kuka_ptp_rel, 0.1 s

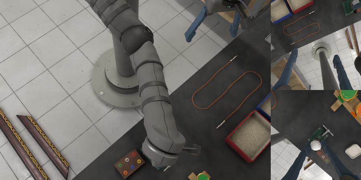R joints 63 -11 44 58 14 -145 -31, 650 -318 89, -8 8 -99, 85 -51 -11, 36. L joints 99 15 -82 92 143 -124 94, 492 -6 290, 0 0 -100, -47 -88 0, 124. Camera 715 -454 880, -32 24 -92, 59 81 1

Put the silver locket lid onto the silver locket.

R: PTP_REL {A1 -0.06, A2 0.02, A3 -0.02, A4 0.00, A5 0.00, A6 0.07, A7 -0.05}
R: GRIP(33.4)
